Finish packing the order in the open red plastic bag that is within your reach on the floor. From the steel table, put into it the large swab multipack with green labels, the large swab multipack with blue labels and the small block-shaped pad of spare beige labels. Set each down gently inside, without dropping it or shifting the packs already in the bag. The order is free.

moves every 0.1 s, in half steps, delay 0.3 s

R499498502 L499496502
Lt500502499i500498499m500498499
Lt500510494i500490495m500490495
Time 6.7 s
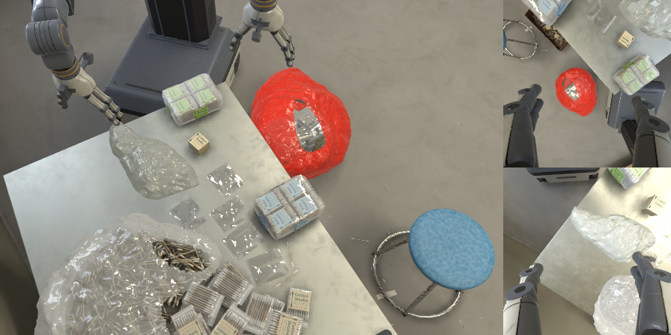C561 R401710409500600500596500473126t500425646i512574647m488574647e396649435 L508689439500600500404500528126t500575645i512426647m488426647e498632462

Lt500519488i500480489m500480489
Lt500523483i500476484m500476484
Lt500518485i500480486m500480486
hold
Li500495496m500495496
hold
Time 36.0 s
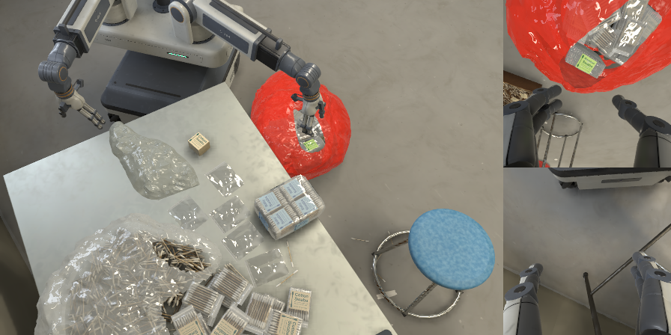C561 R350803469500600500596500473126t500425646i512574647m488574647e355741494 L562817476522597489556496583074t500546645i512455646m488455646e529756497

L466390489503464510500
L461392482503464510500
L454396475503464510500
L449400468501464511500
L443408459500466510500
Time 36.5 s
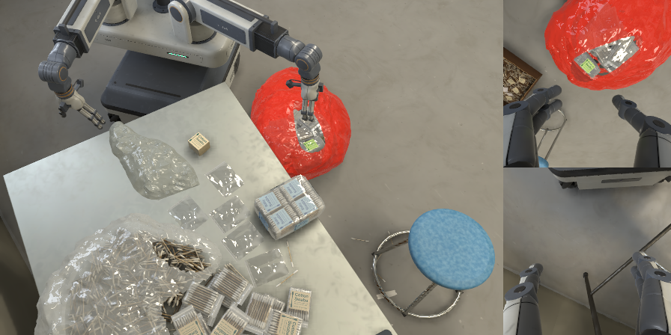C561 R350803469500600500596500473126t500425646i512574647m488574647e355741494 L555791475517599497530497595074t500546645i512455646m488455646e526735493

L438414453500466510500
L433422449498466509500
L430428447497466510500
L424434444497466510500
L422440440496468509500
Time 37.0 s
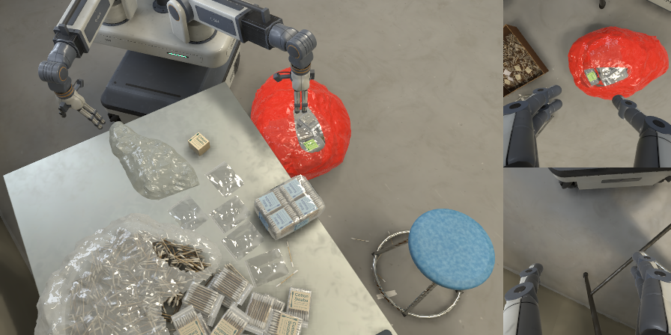C561 R350803469500600500596500473126t500425646i512574647m488574647e355741494 L540767465508600502499498600074t500546645i512455646m488455646e520715483

L419448438492468507500
L416454438490468507500
L412460438490468507500
L409464438491470508500
L409470438493470510500
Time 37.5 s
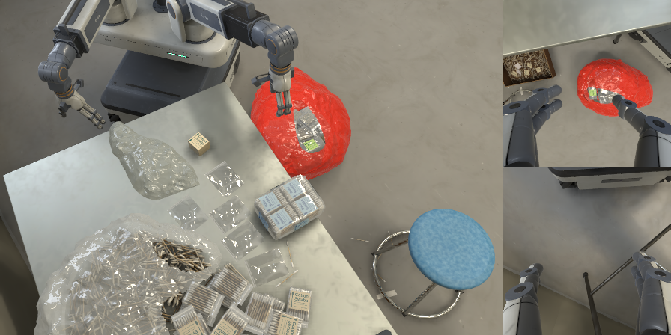C561 R350803469500600500596500473126t500425646i512574647m488574647e355741494 L520752450501600499470501595074t500546645i512455646m488455646e509701471

L406474438493470510500
L405480440496468509500
L402486440500468510500
L403494443500472510500
L401502449498478509500
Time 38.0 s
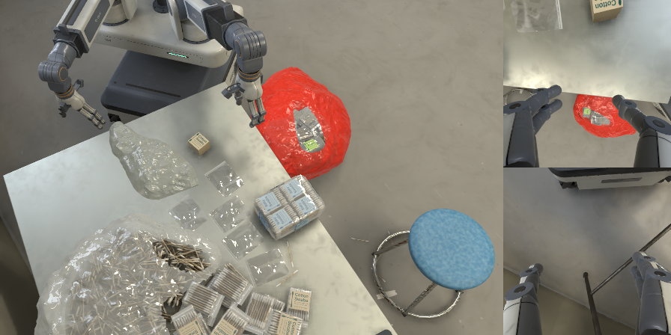C561 R350803469500600500596500473126t500425646i512574647m488574647e355741494 L496744434495600492445504584074t500546645i512455646m488455646e493695461

L406510458496484505500
L416516468
L439518481499496502500
L460514490
L482506497
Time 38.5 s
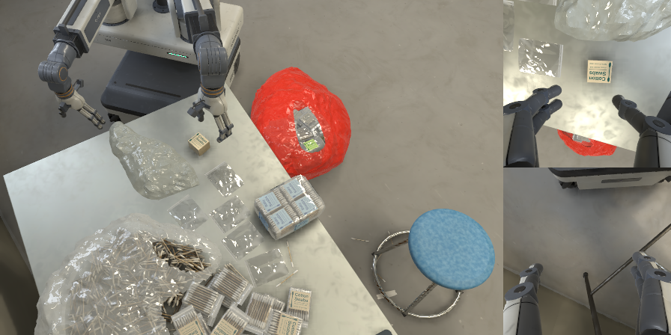C561 R350803469500600500596500473126t500425646i512574647m488574647e355741494 L471745421491599490429501571074t500546645i512455646m488455646e474694450

hold
L500498500
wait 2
L496504502
L493512502
L492524501
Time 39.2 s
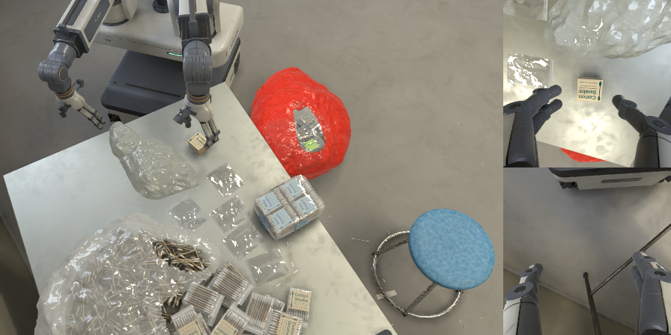C561 R350803469500600500596500473126t500425646i512574647m488574647e355741494 L463747419490599490428500570074t500546645i512455646m488455646e467697447

L492532501
L493536502
L496534502
L499524502
L500516500
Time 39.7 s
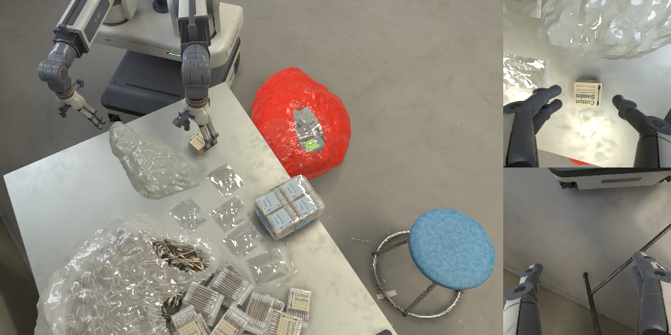C561 R350803469500600500596500473126t500425646i512574647m488574647e355741494 L462752419490599490429500570074t500546645i512455646m488455646e465701448

L502506501
hold
hold
hold
hold
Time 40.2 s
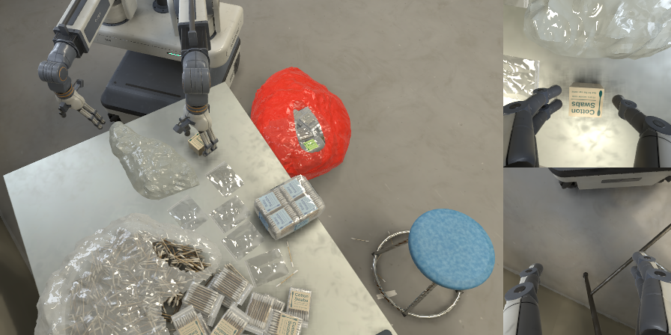C561 R350803469500600500596500473126t500425646i512574647m488574647e355741494 L461759419490599490429500570074t500546645i512455646m488455646e465707448

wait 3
Lt500491500i500509500m500509500
Lt500488500i500512500m500512500
Lt500488500i500512500m500512500
Lt500488500i500512500m500512500
Lt500488500i500512500m500512500
Lt500498500i500502500m500502500
Lt500491497i500506498m500506498
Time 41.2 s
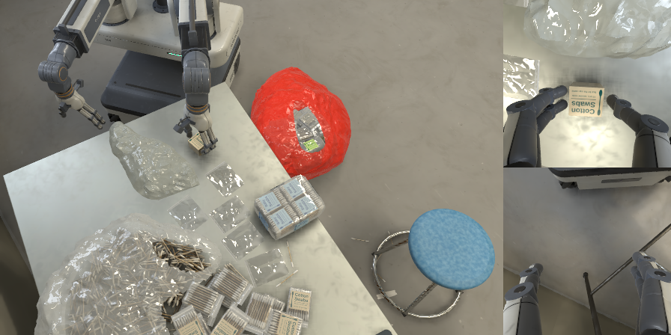C561 R350803469500600500596500473126t500425646i512574647m488574647e355741494 L461758419490599490429500570054t500536645i512465647m488465646e465706448

L500498503t500484495i500511497m500511497
Lt500481494i500514496m500514496
Lt500480494i500516496m500516496
hold
hold
L500488500
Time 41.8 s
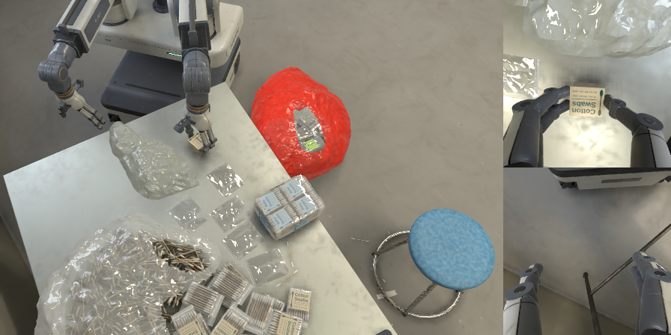C561 R350803469500600500596500473126t500425646i512574647m488574647e355741494 L462759419490599490429500570042t500530645i512470646m488470646e465707449

L502478501
L510464503
L525454507500496500500
L550450513500492500500
L573452520500486500500
L593464526500480500500
L604474532500474500500
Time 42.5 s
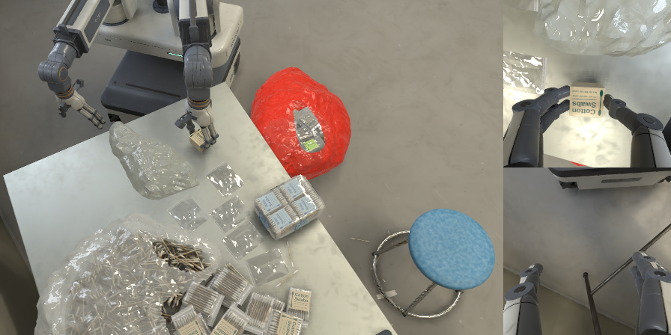C561 R350803469500600500596500473126t500425646i512574647m488574647e355741494 L464752420490599490428500569042t500530645i512470646m488470646e467701449

L611486540500472500500
L609492545501472498500
L608500550501472498500
L604506555498472499500
L602514558498470499500
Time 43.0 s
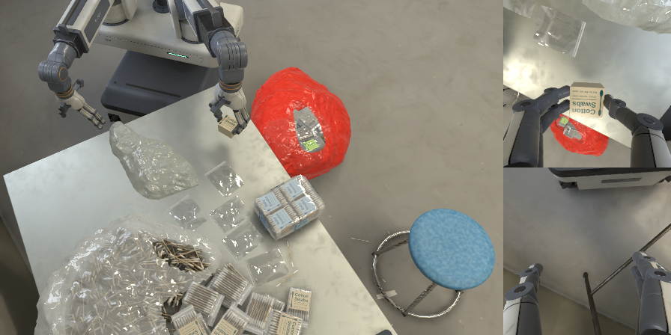C561 R350803469500600500596500473126t500425646i512574647m488574647e355741494 L488745426492599488416500555042t500530645i512470646m488470646e486695455

L597520561501470498500
L593526566501472498500
L589532568501472498500
L584538572500470500500
L578544572500470500500
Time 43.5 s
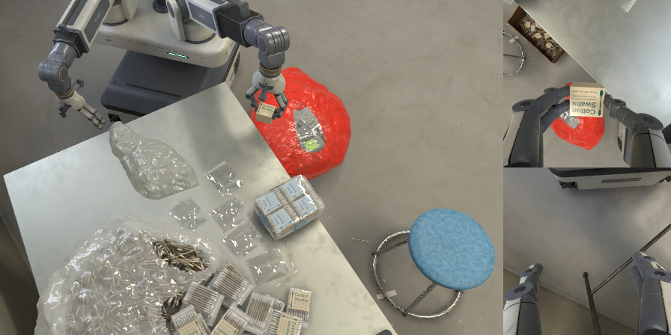C561 R350803469500600500596500473126t500425646i512574647m488574647e355741494 L515748440495599486405500531042t500530645i512470646m488470646e506698468

L572552573501470498500
L568560572501472498500
L561568572501472498500
L555574570500470500500
L549580565500470500500
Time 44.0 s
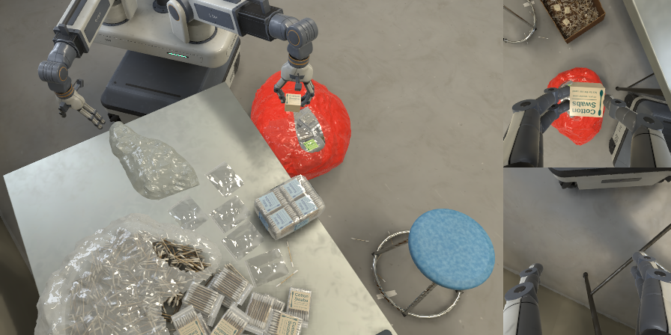C561 R350803469500600500596500473126t500425646i512574647m488574647e355741494 L536759458499599486400500506042t500530645i512470646m488470646e521707484

L544584561501470498500
L537590556501472498500
L534596551500472497500
L530602546500472497500
L526604542500472500500
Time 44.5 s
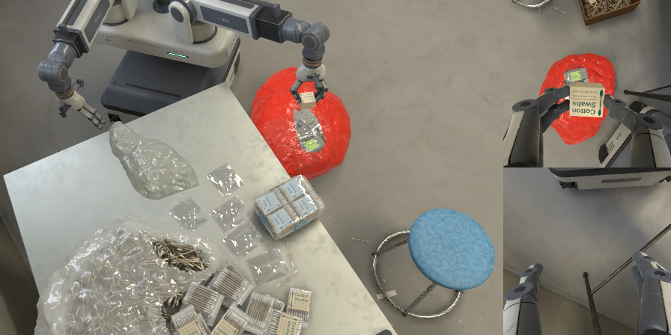C561 R350803469500600500596500473126t500425646i512574647m488574647e355741494 L551779475502599486402499479042t500530645i512470646m488470646e530724498

L519606535500476500500
L515608529500480500500
L511602521501488498500
L508592516501494498500
L503568510
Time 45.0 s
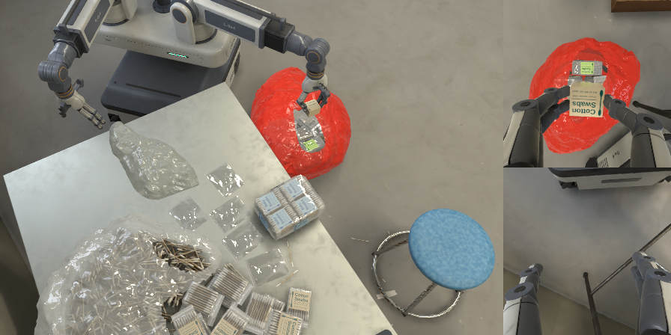C561 R350803469500600500596500473126t500425646i512574647m488574647e355741494 L559806486506599487410499456042t500530645i512470646m488470646e534746507

L501542506
L500518503
hold
hold
hold
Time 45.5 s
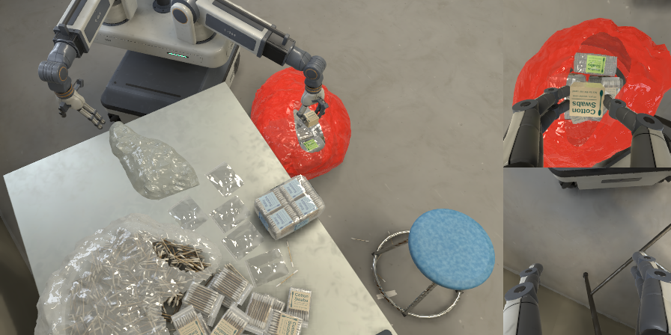C561 R350803469500600500596500473126t500425646i512574647m488574647e355741494 L561828490507599488413500451042t500530645i512470646m488470646e535763510

L500506500
L500516500
L499534502
L500546503
L500556503
L502556501
